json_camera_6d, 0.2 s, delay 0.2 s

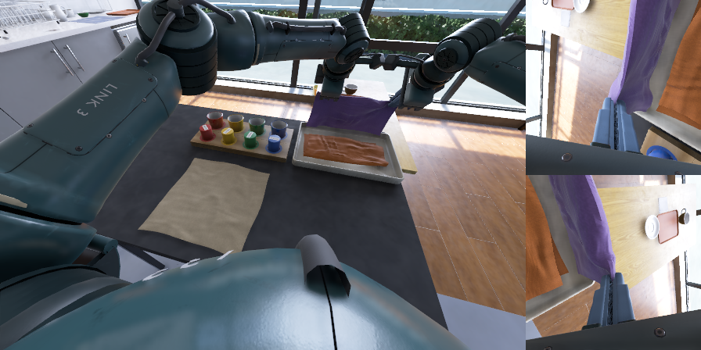R 380 -211 513, 15 5 99, 19 -98 2, 2. L 195 -247 543, 16 4 99, -20 98 -1, 2. Base. Head 14 49. Camera 1177, 0 -66 -75
{"right": {"position": [0.380, -0.211, 0.513], "rotation": [-0.969, -0.187, 0.158, 0.192, -0.981, 0.015], "gripper": 0.002}, "left": {"position": [0.195, -0.247, 0.543], "rotation": [0.966, 0.196, -0.168, -0.200, 0.980, -0.008], "gripper": 0.002}, "base": [0.000, 0.000, 0.000], "head": [0.250, 0.850]}

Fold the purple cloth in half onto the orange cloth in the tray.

{"right": {"position": [0.377, -0.189, 0.522], "rotation": [-0.968, -0.189, 0.167, 0.193, -0.981, 0.007], "gripper": 0.000}, "left": {"position": [0.192, -0.225, 0.552], "rotation": [0.966, 0.197, -0.167, -0.200, 0.980, 0.001], "gripper": 0.000}, "base": [0.000, 0.000, 0.000], "head": [0.253, 0.849]}
